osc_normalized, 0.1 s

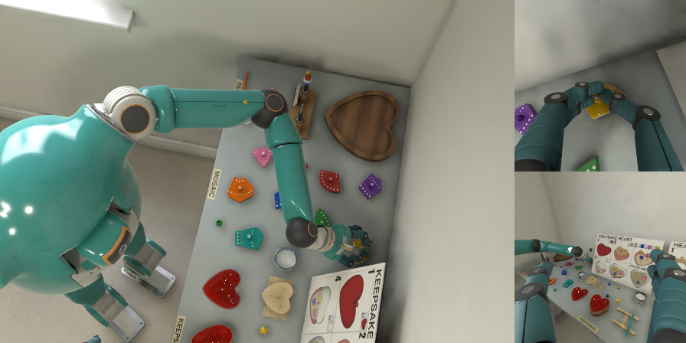R 365 -201 379, 50 86 -7, 86 -51 -1, 126, tips 0 -75 146, 12 74 147, -12 74 147. L 595 396 31, 56 45 -70, 24 -89 -38, 0, tips 0 8 144, 12 -3 144, -12 -15 147. Base. Camera 601 -98 1592, -20 30 -93, 79 61 2

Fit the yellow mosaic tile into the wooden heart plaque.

[0.000, 0.000, 0.000, 0.000, 0.000, 0.000, -1.00, 0.000, 0.000, 0.000, 0.000, 0.000, 0.000, 0.000, 0.000, 0.000, 0.000, -0.001, 0.058, 0.000, 0.000, 0.000, 1.00, 0.000, 0.000, 0.000, 0.000, 0.000, 0.000, 0.000, 0.000, 0.000, 0.000, 0.000, 0.000]
